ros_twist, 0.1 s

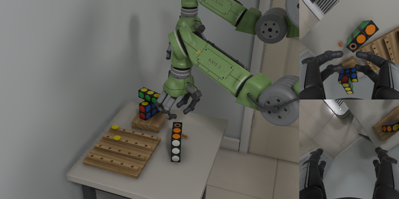R 460 -260 966, 0 0 -100, 65 76 0, 126, tips 18 -74 147, 18 74 147, -18 74 147, -18 -74 147. L 413 44 898, 9 -9 -99, 60 80 -2, 27, tips 18 22 132, 18 -21 131, -18 -22 130, -18 21 131. Base. Camera 156 949 1518, 31 -80 -52, -94 -35 -2

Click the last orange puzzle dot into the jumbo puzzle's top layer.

right_twist: {linear: {x: 0.000, y: 0.000, z: 0.000}, angular: {x: 0.00, y: 0.00, z: 0.00}}
right_gripper: {position: 0.126}
right_thumb: {thumb_x: 0.000, thumb_y: 0.000, thumb_z: 0.000}
right_index: {index_x: 0.000, index_y: 0.000, index_z: 0.000}
right_middle: {middle_x: 0.000, middle_y: 0.000, middle_z: 0.000}
right_ring: {ring_x: 0.000, ring_y: 0.000, ring_z: 0.000}
left_twist: {linear: {x: -0.032, y: -0.043, z: 0.005}, angular: {x: -0.03, y: 0.23, z: 1.54}}
left_gripper: {position: 0.030}
left_thumb: {thumb_x: 0.000, thumb_y: 0.000, thumb_z: 0.000}
left_index: {index_x: 0.000, index_y: 0.000, index_z: 0.000}
left_middle: {middle_x: 0.000, middle_y: 0.000, middle_z: 0.000}
left_ring: {ring_x: 0.000, ring_y: 0.000, ring_z: 0.000}
cmd_vel: {linear: {x: 0.000, y: 0.000}, angular: {z: 0.00}}
